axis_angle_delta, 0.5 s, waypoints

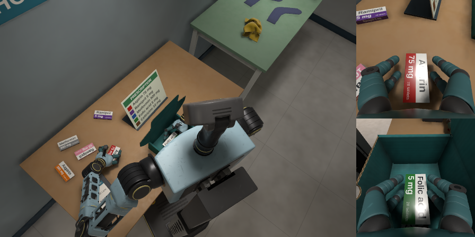R 295 -67 844, -29 72 -63, 93 37 0, 46, tips 19 -31 131, 19 31 131, -19 32 131, -19 -32 131. L 390 246 829, 47 -55 -69, -76 -65 0, 64, tips 19 40 131, 19 -40 131, -19 -40 131, -19 40 131. Base. Camera -119 290 2105, 36 -32 -88, -50 -86 11

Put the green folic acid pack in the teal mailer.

right position: 0.0 0.0 -0.1; rotation: -0.82 -0.47 -0.33 0.2; gripper: 6.3; thumb: 0.0 -0.9 0.0; index: 0.0 0.9 0.0; middle: 0.0 0.1 -0.1; ring: 0.0 0.0 -0.1
left position: 0.0 0.0 -0.1; rotation: 0.79 0.38 0.48 0.2; gripper: 5.4; thumb: 0.0 -0.5 0.0; index: 0.0 0.5 0.0; middle: 0.0 0.5 0.0; ring: 0.0 -0.5 0.0
base: 0.0 0.0 0.0
